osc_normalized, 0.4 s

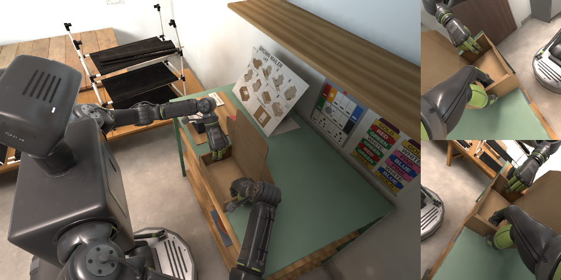R 457 -62 828, 0 -1 -100, -1 100 -1, 14, tips 16 35 122, 23 64 125, 6 64 124, -10 43 56, -22 41 51. L 459 166 831, 1 0 -100, -1 100 0, 7, tips 15 -34 124, 24 -56 125, 7 -56 125, -10 -40 64, -22 -39 59. Base. Camera 206 -403 1611, 26 62 -74, 92 -39 -1

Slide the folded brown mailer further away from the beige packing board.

[0.000, -0.001, -0.002, 0.000, 0.000, 0.000, 1.00, 0.000, 0.016, -0.002, 0.000, -0.014, -0.002, 0.000, -0.014, -0.002, 0.000, 0.000, 0.000, 0.000, 0.000, 0.000, 0.000, 0.000, 0.000, 0.000, 0.000, 0.000, 1.00, 0.003, -0.021, -0.010, -0.003, 0.018, -0.007, -0.003, 0.012, -0.005, 0.000, -0.002, -0.022, 0.006, -0.008, -0.020, 0.000, 0.000, 0.000]
